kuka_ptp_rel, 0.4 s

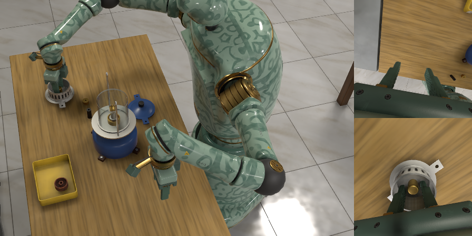R joints 110 29 -113 67 -104 86 -145, 650 -231 38, -1 -1 -100, -41 -91 1, 33. L joints 155 82 -113 110 161 -143 86, 427 442 270, 0 -1 -100, 2 -100 1, 55. Torso joints 171. Base. Camera 636 1118 1361, -22 -62 -75, -96 28 5

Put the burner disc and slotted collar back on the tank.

R: PTP_REL {A1 0.68, A2 0.13, A3 -0.02, A4 0.64, A5 0.01, A6 0.53, A7 0.19}
R: GRIP(0.2)
L: PTP_REL {A1 0.04, A2 0.05, A3 0.00, A4 0.03, A5 0.04, A6 -0.06, A7 0.04}
